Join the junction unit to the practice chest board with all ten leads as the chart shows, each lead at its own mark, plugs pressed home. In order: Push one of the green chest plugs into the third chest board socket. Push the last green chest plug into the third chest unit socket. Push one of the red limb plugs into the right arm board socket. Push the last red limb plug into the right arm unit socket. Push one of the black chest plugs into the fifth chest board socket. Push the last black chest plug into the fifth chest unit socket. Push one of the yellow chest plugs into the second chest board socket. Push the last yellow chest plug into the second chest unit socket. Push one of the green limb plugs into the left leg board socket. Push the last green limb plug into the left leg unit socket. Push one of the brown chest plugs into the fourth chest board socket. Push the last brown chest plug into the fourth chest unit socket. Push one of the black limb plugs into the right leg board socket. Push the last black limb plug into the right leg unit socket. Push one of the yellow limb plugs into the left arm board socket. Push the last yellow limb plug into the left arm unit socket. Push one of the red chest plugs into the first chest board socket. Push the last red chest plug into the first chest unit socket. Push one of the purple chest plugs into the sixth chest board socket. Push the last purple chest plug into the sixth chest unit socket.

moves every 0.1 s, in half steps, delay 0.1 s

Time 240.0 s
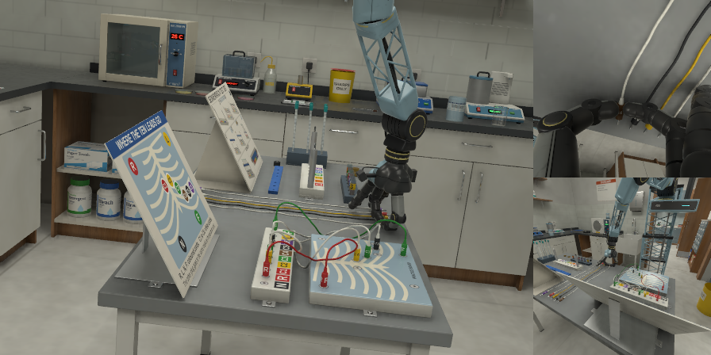C514 R586628655496599512467487593005t500483657i530614666m500511659r470617664e550466590

R500486500t500507497m500488495
R501478502t500508496i500501499m500487494
R501466502
R500450500t500510495i500503498m500485492r500504497
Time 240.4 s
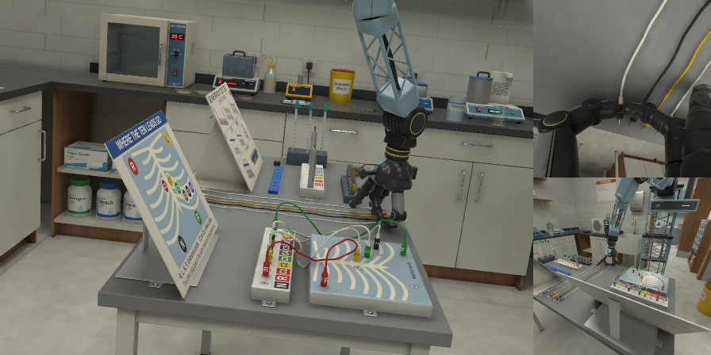C514 R586625655496599513467487593003t500484657i530612668m500510660r470611668e550464590

R499446498m500484491r500504497e502448499
R500454500t500511494i500502498m500483490e500456493
R502470499
Rt500512493m500482488r500503498
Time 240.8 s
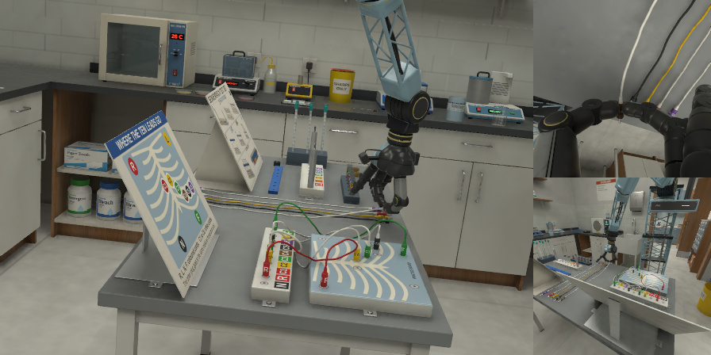C514 R586616655496599513467487593003t500484658i530614666m500510661r470611668e550455589

Ri500495503m500481488r500502498
Ri500493504m500480487
R500500500t500513492i500493505
R500498500i500493504m500479486r500495503
